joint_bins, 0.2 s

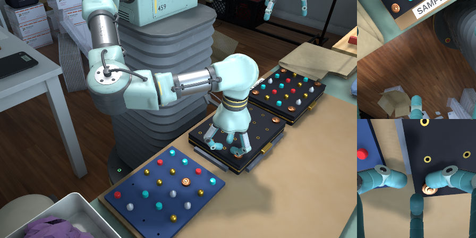R joints 68 36 -74 98 -147 117 146, 508 -186 91, 0 0 -100, 60 80 0, 26, tips 0 -21 132, 18 11 132, -18 11 132. L joints 104 65 -80 131 -117 129 -67, 343 296 304, 0 0 -100, 0 -100 0, 142, tips 0 82 147, 71 -41 147, -71 -41 147. Torso joints 340. Base. Camera 796 -679 661, -53 55 -64, 72 70 1

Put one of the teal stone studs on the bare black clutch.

127 144 124 150 133 124 109 42 128 128 128 128 128 129 129 128 129 128 128 128 128 128 128 128 255 128 128 128 128 128 128 128 128 128 128 128 128 128
